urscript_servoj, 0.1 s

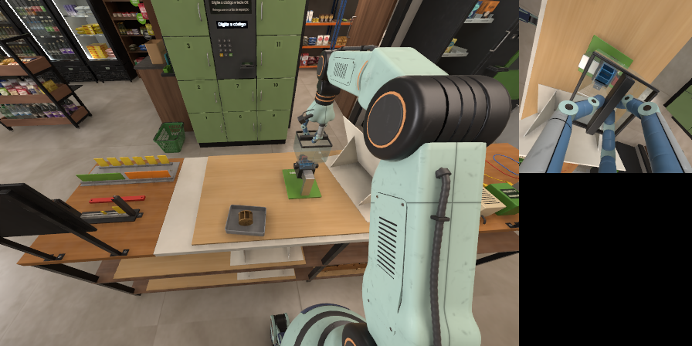R joints 4 30 67 -1 75 -4, 586 -41 1152, 4 -2 -100, 100 1 4, 15, tips 0 -10 147, 11 14 147, -12 14 147. Torso joints 307. Base. Head -4 48. Camera 47 205 1559, 67 -4 -74, -7 -100 0
servoj([0.0650, 0.5195, 1.1753, -0.0102, 1.3127, -0.0697])
rq_move(229)
set_thumb([0.000, -0.010, 0.147])
set_index([0.011, 0.014, 0.147])
set_middle([-0.012, 0.014, 0.147])
set_torso([0.307])
set_base([0.000, 0.000, 0.0000])
set_head([-0.0667, 0.8334])

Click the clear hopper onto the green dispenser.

servoj([0.0628, 0.5196, 1.1610, -0.0104, 1.3296, -0.0675])
rq_move(255)
set_thumb([0.000, 0.012, 0.134])
set_index([0.002, -0.002, 0.140])
set_middle([-0.003, -0.002, 0.140])
